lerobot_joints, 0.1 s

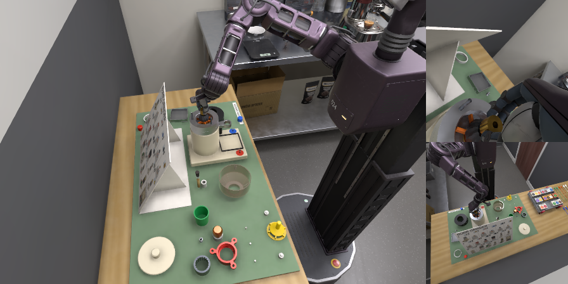R joints 118 26 -139 100 86 -81 142, 518 -213 1042, 0 -1 -100, 25 -97 1, 16, tips 13 24 104, 20 52 105, 5 54 105, -9 35 47, -18 35 43. Torso joints 740. Base. Camera 595 539 1665, -10 -68 -73, -99 17 -2
{"j1.pos": 118.1, "j2.pos": 26.3, "j3.pos": -139.0, "j4.pos": 100.0, "j5.pos": 85.5, "j6.pos": -80.9, "j7.pos": 141.6, "grip.pos": 20, "thumb_x.pos": 13.1, "thumb_y.pos": 24.2, "thumb_z.pos": 104.0, "index_x.pos": 20.2, "index_y.pos": 51.8, "index_z.pos": 105.2, "middle_x.pos": 4.8, "middle_y.pos": 54.2, "middle_z.pos": 104.8, "ring_x.pos": -8.7, "ring_y.pos": 35.5, "ring_z.pos": 46.9, "little_x.pos": -18.3, "little_y.pos": 35.1, "little_z.pos": 42.7, "t1.pos": 739.6, "forward.pos": 0.0, "left.pos": 0.0, "turn_left.pos": 0.0}

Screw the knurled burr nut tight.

{"j1.pos": 118.4, "j2.pos": 24.1, "j3.pos": -140.4, "j4.pos": 97.5, "j5.pos": 90.3, "j6.pos": -81.5, "j7.pos": 145.4, "grip.pos": 1, "thumb_x.pos": 14.1, "thumb_y.pos": 40.2, "thumb_z.pos": 99.0, "index_x.pos": 18.1, "index_y.pos": 41.7, "index_z.pos": 102.2, "middle_x.pos": 4.8, "middle_y.pos": 45.2, "middle_z.pos": 101.8, "ring_x.pos": -9.0, "ring_y.pos": 35.7, "ring_z.pos": 46.6, "little_x.pos": -18.0, "little_y.pos": 35.3, "little_z.pos": 42.4, "t1.pos": 740.2, "forward.pos": -0.2, "left.pos": 0.1, "turn_left.pos": 0.0}
